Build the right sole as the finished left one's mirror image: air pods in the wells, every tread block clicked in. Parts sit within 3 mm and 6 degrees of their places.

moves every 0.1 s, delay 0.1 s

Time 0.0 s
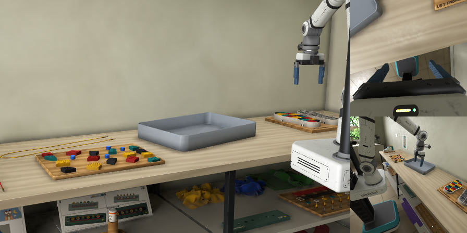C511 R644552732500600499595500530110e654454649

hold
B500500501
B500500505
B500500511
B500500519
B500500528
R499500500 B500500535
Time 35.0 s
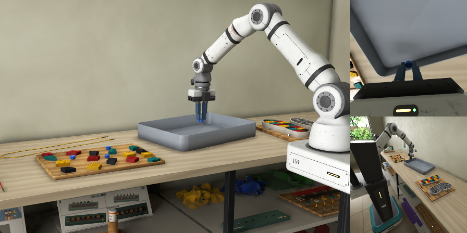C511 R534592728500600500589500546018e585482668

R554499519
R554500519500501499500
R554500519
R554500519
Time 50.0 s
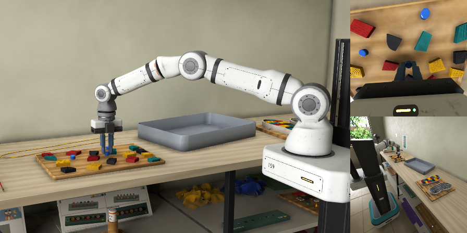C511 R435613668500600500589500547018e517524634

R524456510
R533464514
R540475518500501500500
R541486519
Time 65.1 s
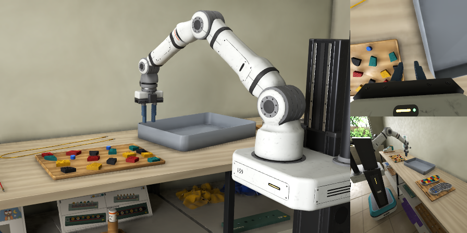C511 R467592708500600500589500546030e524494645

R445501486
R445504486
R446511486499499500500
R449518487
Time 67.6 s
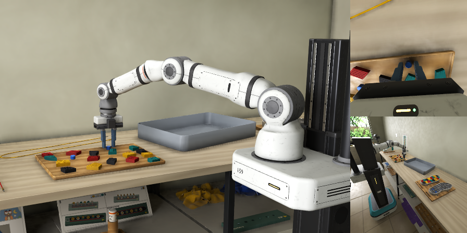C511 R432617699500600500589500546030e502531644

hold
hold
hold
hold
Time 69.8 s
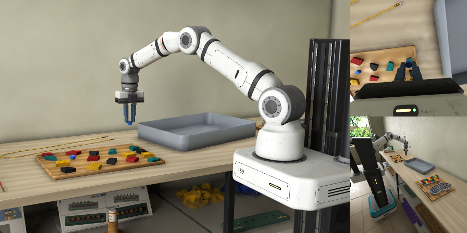C511 R455592709500600500589500545018e519505648

B465500500
B459500500
B453500500
B448500500
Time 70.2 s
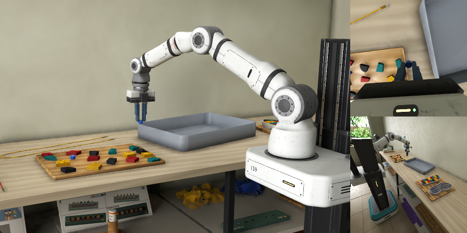C511 R466592716500600500589500545018e529505653

B445500500
B443500500
B441500500
B442500500
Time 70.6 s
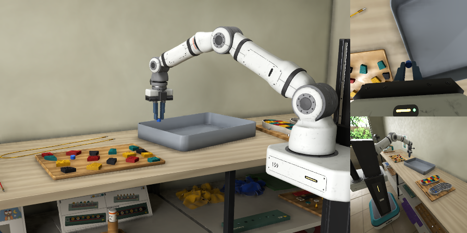C511 R488592728500600500589500545018e554505667

B444500500
B448500500
B452500500
B458500500
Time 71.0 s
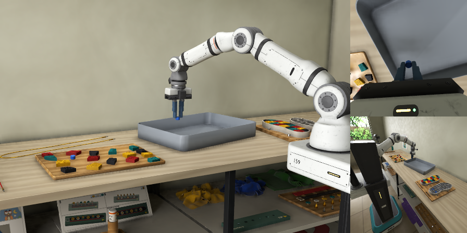C511 R508592739500600500589500545018e573505677

B464500500
B471500500
B480500500
B489500500
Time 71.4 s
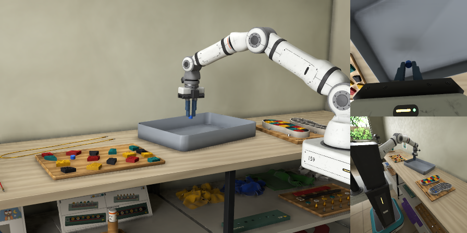C511 R519592745500600500589500545018e582505682

hold
hold
hold
R509500504
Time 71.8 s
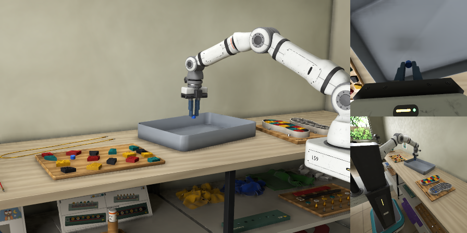C511 R521592746500600500589500545018e584505684

R520500509
R532499515
R540499519500501500500
R547500522
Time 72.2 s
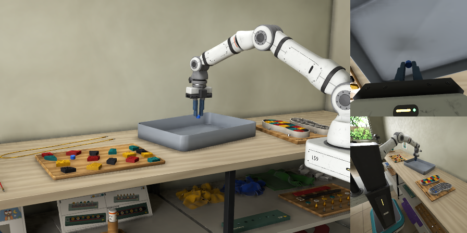C511 R530592750500600500589500545018e591500686

R550500523
R551500524500501499500
R552499524
R552500524500502500500
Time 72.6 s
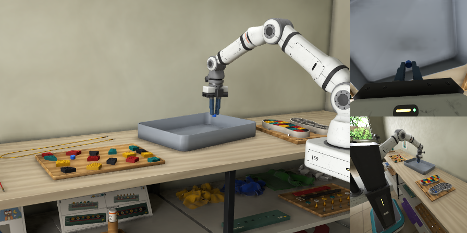C511 R548592758500600500590500544018e598496689

R552500524
R552500524
R551500524501501499500
R551500524
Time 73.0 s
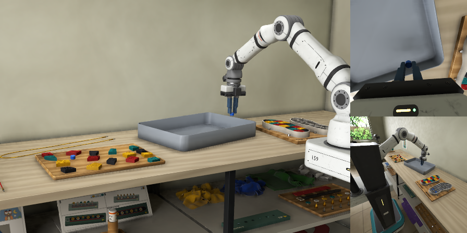C511 R570592768499600500591501542018e609493694

R551499524500501499500
R552499524500501500500
R552500524500502500500
R552500523
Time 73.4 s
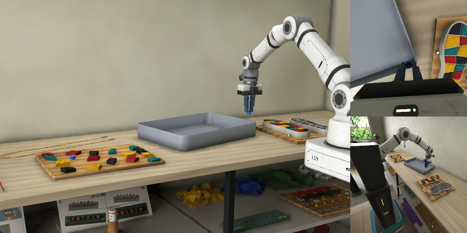C511 R591592777500600500591500541018e620493698

R551500524
R551500524500501499500
R552500524
R552500524500501500500
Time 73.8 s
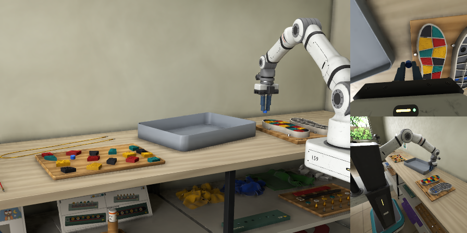C511 R615592788500600500592500539018e633497705

R551500524501502500500
R551501524
R551503524
R551508523500501500500
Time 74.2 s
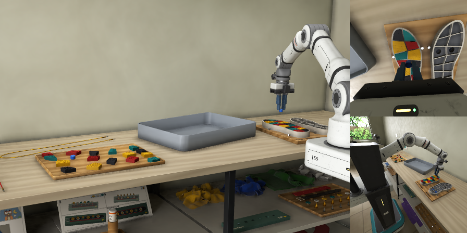C511 R636592798500600500593500537018e643504710

R548513522
R539519518500501499500
R528522513500501499500
R516522508
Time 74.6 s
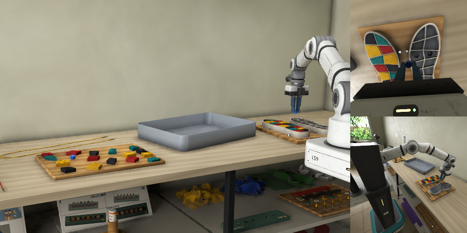C511 R653597805500600500593501536018e650514715

R508518504501501500500
R502513502
R500507500
R500503500
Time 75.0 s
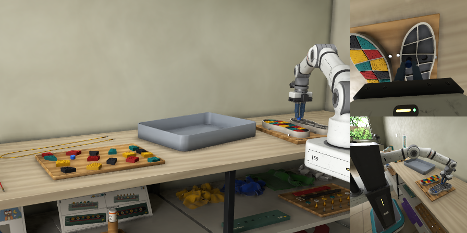C511 R658605807500600500594500535018e653521717

hold
R500500500
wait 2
R500502500
R501505500
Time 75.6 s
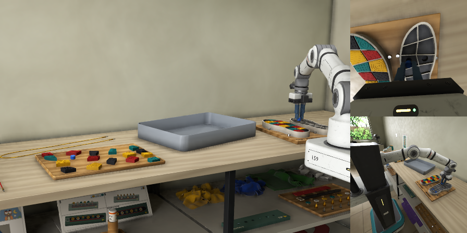C511 R658606807500600500594500535018e653521718

R501507500
R500508500
R500507500
R500505500
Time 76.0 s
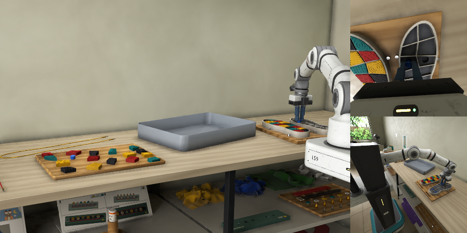C511 R658609807500600500594500535018e653523718

R500505500
R500506500
hold
hold
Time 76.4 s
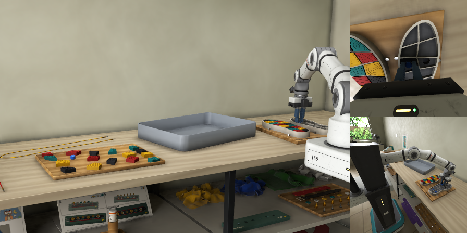C511 R658611807500600500594500535018e653524718

R500500500
hold
R500500500499500500510
R500499500499500500504
R499500500
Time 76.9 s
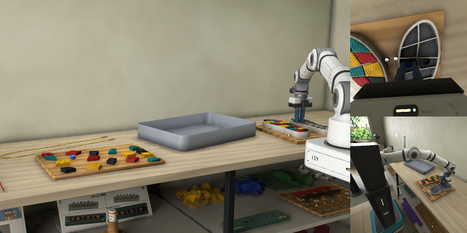C511 R658611807500600500594500535018e653525719

hold
hold
hold
R500489499501500500508
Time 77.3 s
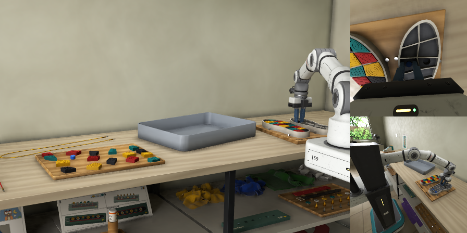C511 R658611807500600499594500535022e653525719

R498478498
R492467495500501500500
R484464491499502500500
R475467486500503500500
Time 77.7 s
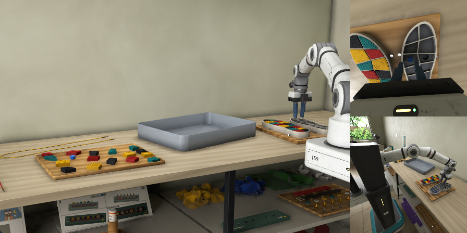C511 R656602806500600500594500534030e652519717

R468475481500503500500
R463484478500504500500
R463492479
R476496485499502500500
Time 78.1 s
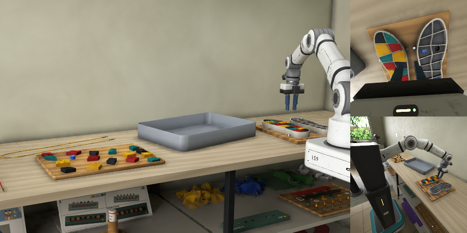C511 R641593798500600501596500529030e644503710

hold
hold
hold
hold
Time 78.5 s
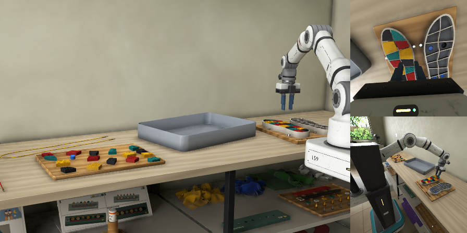C511 R639592796500600500596500528030e643501709

B504500500
B511500500
B520500500
B528500500
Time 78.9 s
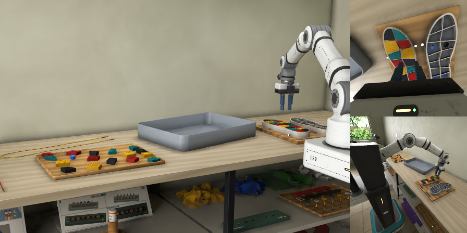C511 R635592794500600499596500528030e639502707

B536500500
B544500500
B550500500
B555500501
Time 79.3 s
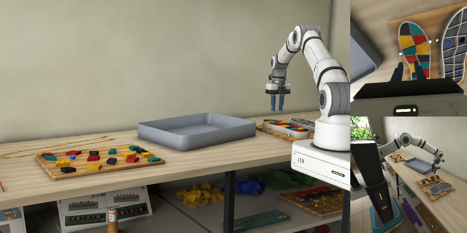C511 R620592786500600499596500528030e624502699

B560500501
B563500501
B565500501
B565500501
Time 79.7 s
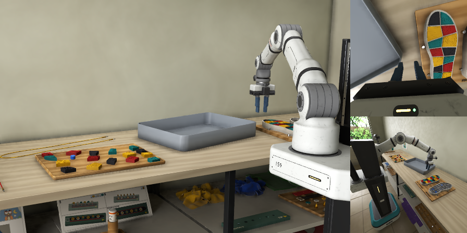C511 R600592775500600500596500528030e608502690

B564500501
B562500501
R500500500 B559500501
B554500501
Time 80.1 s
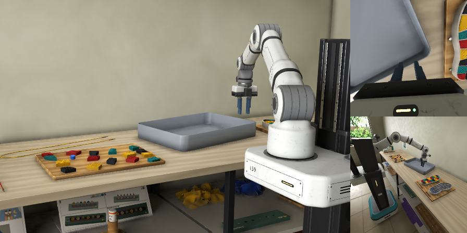C511 R575592761500600500596500528030e580502674

B549500502
B543500502
B535501502
B527501502
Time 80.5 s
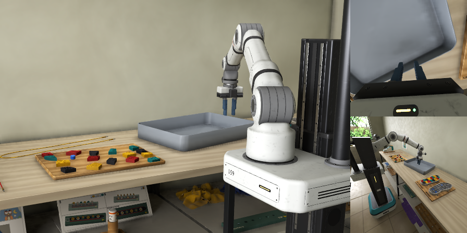C511 R561592753500600500596500528030e567502667

B518501501
B509501500
hold
hold
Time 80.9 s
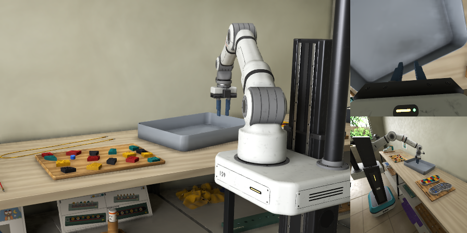C511 R555592750500600500596500529030e560502663

hold
R491500494 B500500500
R481500489
R469499482500501500500
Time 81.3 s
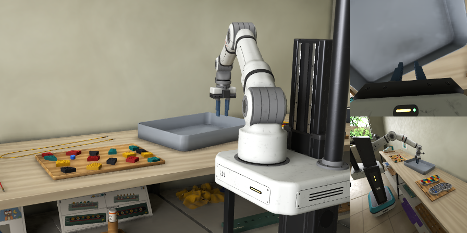C511 R553592749500600499596500529030e559501663

R461499477500502500500
R455500473500502500500
R451499471500502500500
R450499470500503500500
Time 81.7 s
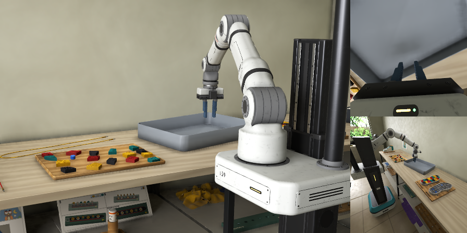C511 R534592738500600500597500526030e549493656

R450500470500503500500
R450500470500503501500
R450500471499503501500
R450500470499503500500
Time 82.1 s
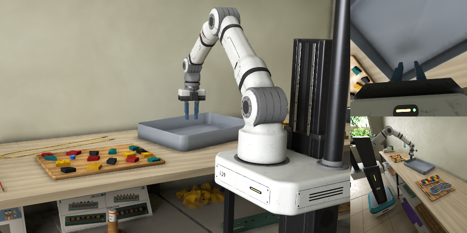C511 R516592728500600500598500522030e542488651

R450500470500503500500
R449500470500503500500
R450499470500503501500
R450500470499503501500
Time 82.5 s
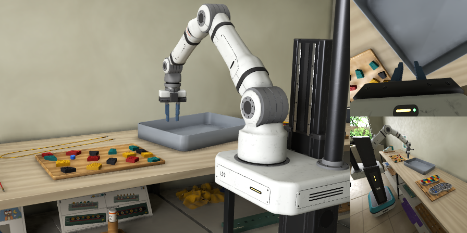C511 R495592716501600500598499518030e532486645

R450500470500503501500
R450500471500503500500
R450500470500503500500
R450500470499503500500
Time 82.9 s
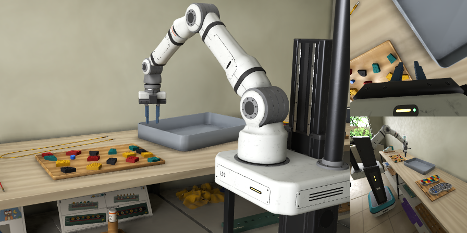C511 R474592704501600500599499513030e522486639

R450500470499503501500
R450500471500503501500
R451500470500503500500
R450500470500503500500
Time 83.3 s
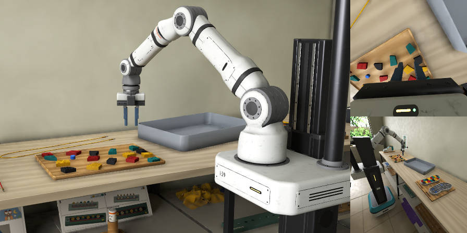C511 R453592692500600500600500509030e511489633

R450500471500503501500
R450500470500503501500
R450500470500503501500
R450502470500503500500
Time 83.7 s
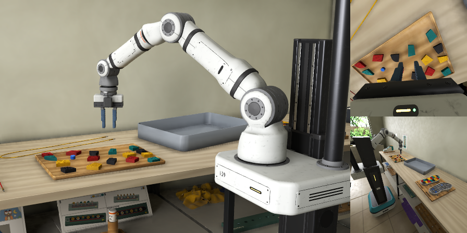C511 R433592680500600500600500504030e501494628

R451504471499503500500
R452510472
R455518473500503501500
R464525479500503501500
